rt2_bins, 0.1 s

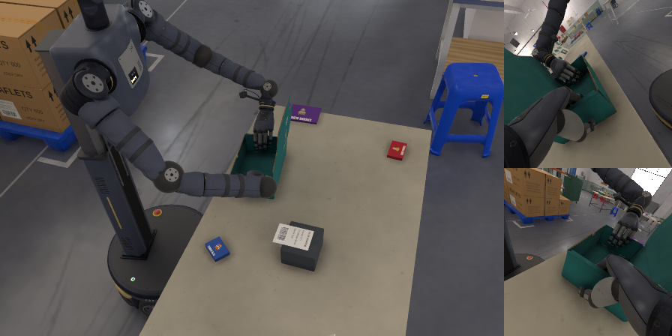R 475 -111 17, -31 10 -94, -13 98 14, 3, tips 20 37 124, 21 57 125, 4 54 123, -12 61 119, -28 55 109. L 490 130 30, -2 -20 -98, 8 97 -21, 12, tips 16 -39 121, 21 -65 125, 4 -66 125, -12 -68 121, -28 -67 109. Base. Camera 734 -1204 1264, -15 69 -71, 99 14 -7

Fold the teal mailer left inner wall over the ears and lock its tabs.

0 128 128 128 128 128 128 255 128 128 128 128 128 128 128 128 128 128 128 128 128 128 128 127 129 128 125 129 128 255 128 126 127 128 129 127 129 129 128 128 128 128 128 129 128 128 128 128
